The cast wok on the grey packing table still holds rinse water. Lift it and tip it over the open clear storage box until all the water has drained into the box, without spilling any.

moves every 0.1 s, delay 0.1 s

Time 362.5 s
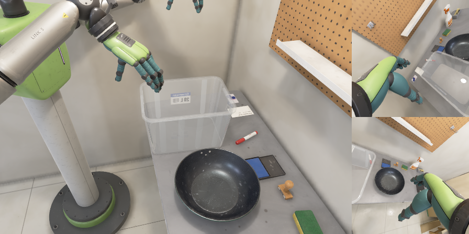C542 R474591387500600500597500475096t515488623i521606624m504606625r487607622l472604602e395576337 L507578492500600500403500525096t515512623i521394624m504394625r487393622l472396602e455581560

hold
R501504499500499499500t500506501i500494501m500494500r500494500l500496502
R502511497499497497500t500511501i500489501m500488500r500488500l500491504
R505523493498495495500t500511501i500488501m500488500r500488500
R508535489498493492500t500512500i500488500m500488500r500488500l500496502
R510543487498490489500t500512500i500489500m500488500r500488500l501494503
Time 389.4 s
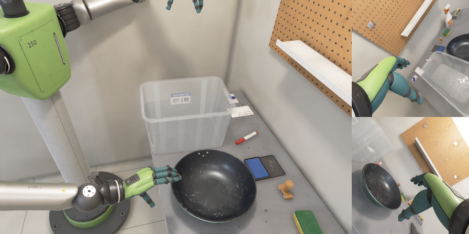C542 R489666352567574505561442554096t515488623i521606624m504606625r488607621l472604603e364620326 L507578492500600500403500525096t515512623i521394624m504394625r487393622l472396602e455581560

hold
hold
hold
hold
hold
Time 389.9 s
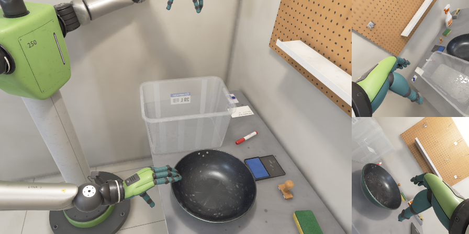C542 R489666352567574505561442554096t515488623i521606624m504606625r488607621l472604603e364620326 L507578492500600500403500525096t515512623i521394624m504394625r487393622l472396602e455581560

hold
hold
hold
hold
hold
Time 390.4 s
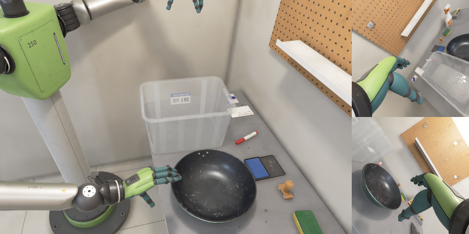C542 R489666352567574505561442554096t515488623i521606624m504606625r488607621l472604603e364620326 L507578492500600500403500525096t515512623i521394624m504394625r487393622l472396602e455581560

hold
hold
hold
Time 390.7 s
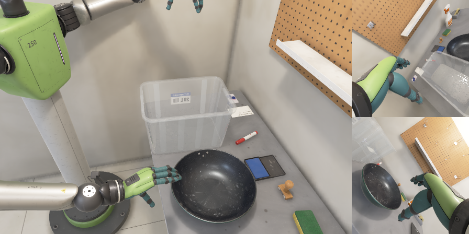C542 R489666352567574505561442554096t515488623i521606624m504606625r488607621l472604603e364620326 L507578492500600500403500525096t515512623i521394624m504394625r487393622l472396602e455581560

hold
hold
hold
hold
hold
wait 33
done
